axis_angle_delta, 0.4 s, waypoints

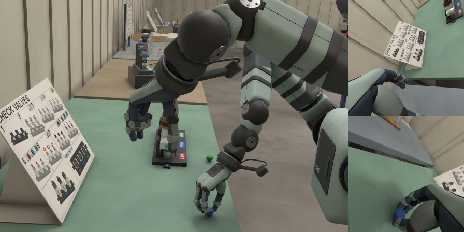R 399 30 21, 2 0 -100, 82 57 1, 15, tips 12 24 105, 21 51 106, 5 52 105, -8 34 54. L 504 349 315, -1 0 -100, -82 57 1, 66, tips 13 0 105, 20 -79 106, 5 -78 106, -8 -34 55. Base. Camera 412 970 547, 9 -95 -29, -99 -11 5

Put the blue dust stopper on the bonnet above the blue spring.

right position: 0.1 -0.1 1.5; gripper: 0.1; thumb: 0.1 0.8 -0.2; index: -0.1 -0.5 -0.1; middle: 0.0 -0.1 -0.1; ring: 0.0 0.1 -0.3
left position: 0.0 0.0 0.0; rotation: 0.99 -0.17 0.02 0.1; gripper: 6.6; thumb: 0.0 0.0 0.0; index: 0.0 0.0 0.0; middle: 0.0 0.0 0.0; ring: 0.0 0.0 0.0
base: 0.0 0.0 0.0
